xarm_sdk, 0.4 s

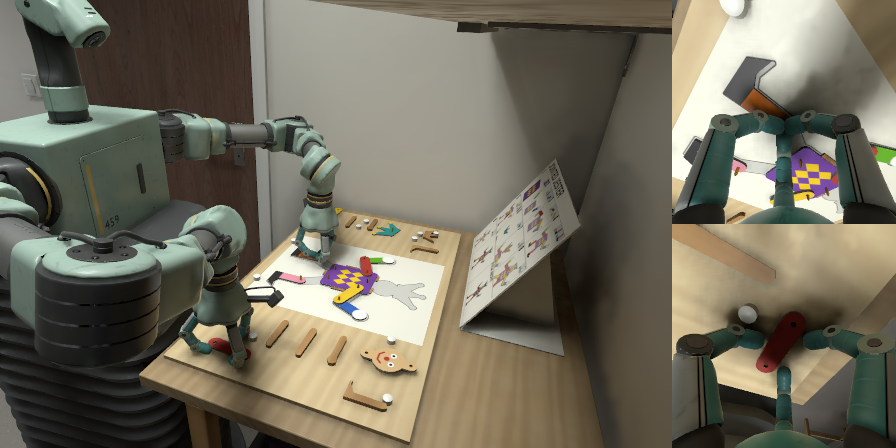R 339 -96 11, -1 0 -100, -21 -98 0, 47, tips 0 -32 133, 27 16 132, -28 16 133. L 410 261 14, -1 1 -100, 44 90 0, 0, tips 0 9 132, 7 -4 132, -7 -4 131. Base. Camera 639 -608 547, -19 88 -44, 97 23 4
right.set_servo_cartesian([339.1, -96.1, 10.7, -180.0, 0.3, -12.3])
right.set_gripper_position(284)
right.move_thumb(0.0, -31.8, 132.7)
right.move_index(27.2, 15.7, 132.1)
right.move_middle(-27.7, 16.0, 132.9)
left.set_servo_cartesian([409.9, 261.3, 13.9, 179.9, -0.6, 154.1])
left.set_gripper_position(3)
left.move_thumb(0.0, 8.8, 131.6)
left.move_index(7.3, -4.0, 131.9)
left.move_middle(-6.6, -3.7, 131.5)
base.move(0.0, 0.0, 0.0)

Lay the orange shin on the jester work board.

right.set_gripper_position(186)
right.move_thumb(0.0, -23.1, 132.6)
right.move_index(19.4, 11.3, 132.9)
right.move_middle(-19.8, 11.5, 132.9)
left.set_servo_cartesian([409.9, 261.2, 14.0, 179.9, -0.6, 154.1])
left.set_gripper_position(42)
left.move_thumb(0.0, 13.0, 131.9)
left.move_index(10.4, -6.0, 132.0)
left.move_middle(-9.8, -6.1, 131.8)
base.move(-0.1, 0.0, 0.0)
